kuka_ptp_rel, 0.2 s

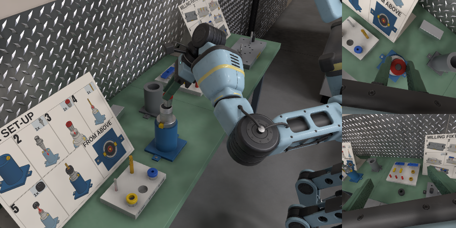R joints 56 101 25 136 -78 57 35, 401 -282 424, 83 38 -40, 41 -91 -1, 110. L joints 114 54 -61 104 -120 104 67, 590 360 224, 48 25 -84, 46 -89 0, 30. Torso joints 367. Base. Camera 198 1066 739, 38 -71 -59, -88 -48 1

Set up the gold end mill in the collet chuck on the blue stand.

L: PTP_REL {A1 -1.74, A2 0.42, A3 -0.51, A4 0.16, A5 -1.10, A6 -1.81, A7 0.26}
L: GRIP(0.4)
